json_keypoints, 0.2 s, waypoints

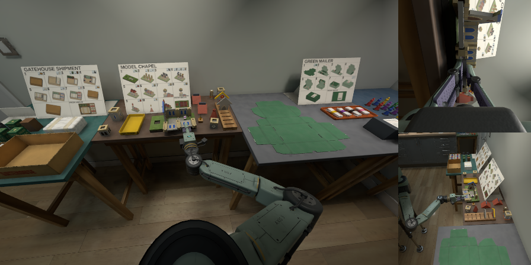R 793 13 880, 99 11 0, 0 0 100, 6. Base. Head -5 43. Camera 239 -7 1346, 73 -7 -68, -9 -100 0
{"arm": {"points": [673.6, -0.8, 879.8, 792.9, 13.0, 867.0, 792.8, 13.0, 892.9]}, "base": [0.0, 0.0, 0.000], "head": [-0.089, 0.746]}

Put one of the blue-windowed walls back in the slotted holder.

{"arm": {"points": [670.0, -1.4, 898.9, 789.2, 12.3, 888.9, 789.2, 12.3, 909.2]}, "base": [0.1, 0.0, 0.000]}
